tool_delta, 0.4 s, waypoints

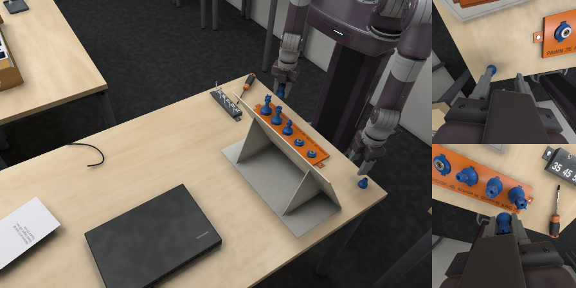R 260 828 1014, 0 100 1, -90 -1 44, 33. L 478 863 683, -1 100 1, -15 -2 99, 52. Base. Camera 942, 0 75 67, 100 0 0

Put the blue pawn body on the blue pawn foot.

R577424489500501509491 L478463516501499500500 B500500500
